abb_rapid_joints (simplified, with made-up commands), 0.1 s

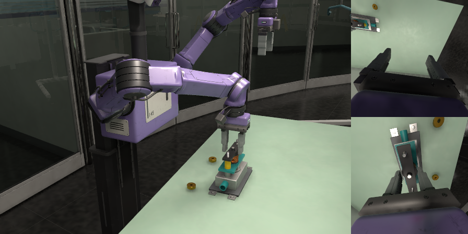R joints 126 32 60 104 -35 -90 -6, 473 -106 121, 0 0 -100, -100 -4 0, 43. L joints 153 35 54 76 9 -139 86, 475 242 393, 0 0 -100, 0 100 0, 94. Torso joints 684. Base. Camera 793 -1079 609, -45 82 -35, 88 47 -3
T_ROB_R: MoveAbsJ [126.4,31.8,59.7,104.0,-35.4,-89.7,-5.6], v10, fine, tool0;
T_ROB_R: g_MoveTo 42.5;
T_ROB_L: MoveAbsJ [152.5,34.6,54.5,75.7,8.5,-139.1,85.8], v10, fine, tool0;
T_ROB_L: g_MoveTo 94.0;
Set_torso [684.2];
Set_base [0.0,0.0,0.0];

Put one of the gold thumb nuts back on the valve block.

T_ROB_R: MoveAbsJ [129.8,33.6,60.1,105.1,-31.9,-92.8,-5.0], v150, fine, tool0;
T_ROB_L: MoveAbsJ [152.6,34.6,54.4,75.8,8.6,-139.2,85.9], v10, fine, tool0;
